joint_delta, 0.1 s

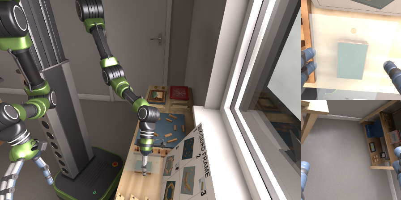R joints 52 -17 135 22 -109 22, 347 -475 211, 53 -50 -68, 8 -77 63, 126, tips 0 -75 146, 12 74 147, -12 74 147. L joints -31 30 56 31 -59 127, 581 -131 55, 0 0 -100, 28 -96 0, 104, tips 0 60 146, 12 -61 147, -12 -61 147. Torso joints 687. Base. Camera 806 -595 722, -34 77 -53, 91 41 0

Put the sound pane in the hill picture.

R500500501500500500500i500500500m500500500 L507468602472447557486t500484501i500514502m500514502 B500500500
